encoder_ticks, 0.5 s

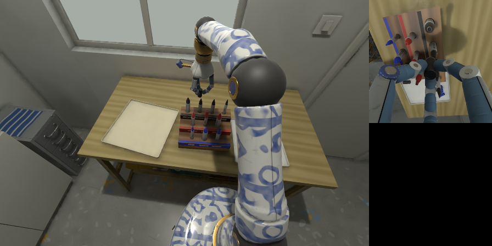R joints -16 35 3 68 -1 77 55, 579 168 260, 0 1 -100, 81 -59 0, 14, tips 0 -15 146, 12 7 146, -14 8 146. Torso joints 534. Base. Camera 14 161 751, 61 8 -79, 13 -99 0
1866,2444,2081,2826,2032,2921,2669,14,0,-15,146,12,7,146,-14,8,146,534,0,0,2048

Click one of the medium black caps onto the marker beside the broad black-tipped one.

1872,2454,2077,2856,2027,2878,2662,1,0,-5,142,2,1,140,-3,1,140,534,0,0,2048
